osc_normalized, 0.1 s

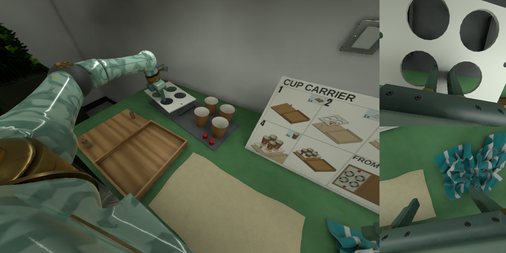R 381 -283 176, 0 0 -100, 0 -100 0, 110. L 590 519 82, 20 -6 -98, -26 -96 0, 19. Base. Head 34 46. Camera 171 46 486, 57 39 -72, 56 -83 0

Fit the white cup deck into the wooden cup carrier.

[0.000, 0.000, 0.000, 0.000, 0.000, 0.000, -1.00, -0.103, 0.042, 0.067, -0.002, -0.005, -0.081, 0.99, 0.000, 0.000, 0.000, 0.000, 0.000]
